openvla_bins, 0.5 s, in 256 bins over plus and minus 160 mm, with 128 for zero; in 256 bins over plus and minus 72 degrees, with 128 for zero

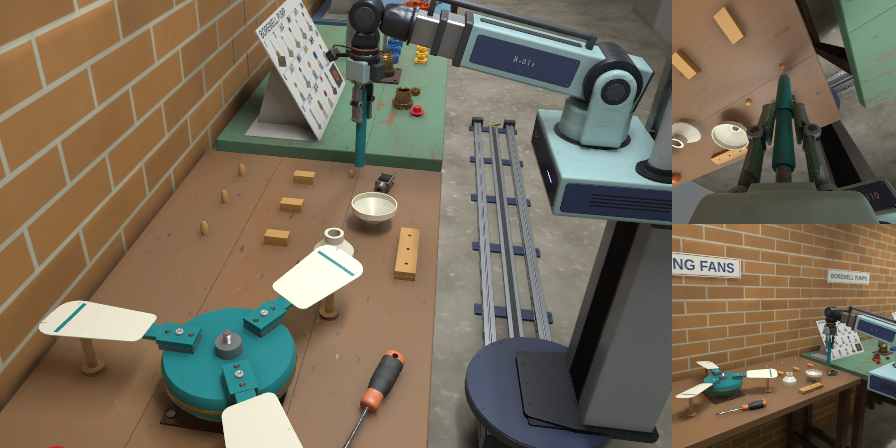R 60 -256 1430, -2 84 54, 61 -42 67, 23. Base. Camera 1601, 2 -84 -54

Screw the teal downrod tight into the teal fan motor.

105 125 37 128 117 121 1 128 128 128
